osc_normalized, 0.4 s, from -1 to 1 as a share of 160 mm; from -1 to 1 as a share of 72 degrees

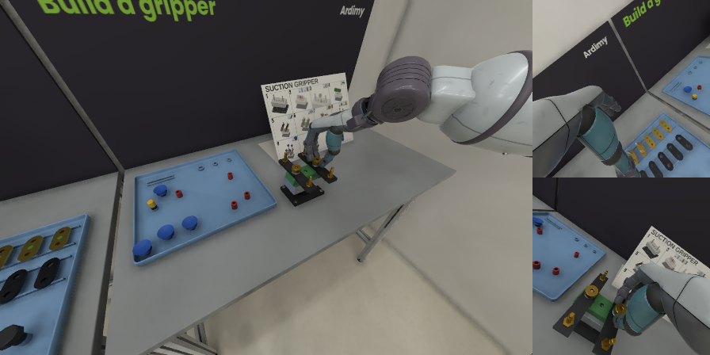R 620 -286 128, 4 2 -100, 96 27 4, 18, tips 21 40 153, 34 78 155, 8 77 154. L 505 547 357, 0 0 -100, -100 0 0, 119, tips 21 14 152, 30 -130 154, 6 -130 154. Base. Head -15 42. Camera 238 -21 441, 72 -19 -67, -26 -97 0

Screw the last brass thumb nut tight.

[0.002, 0.008, -0.001, 0.000, 0.004, -0.516, 0.95, 0.000, 0.000, 0.000, 0.000, 0.000, 0.000, 0.000, 0.000, 0.000, 0.000, 0.000, 0.000, 0.000, 0.000, 0.000, -1.00, 0.000, 0.000, 0.000, 0.000, 0.000, 0.000, 0.000, 0.000, 0.000, 0.000, 0.000, 0.000, 0.000, 0.000]
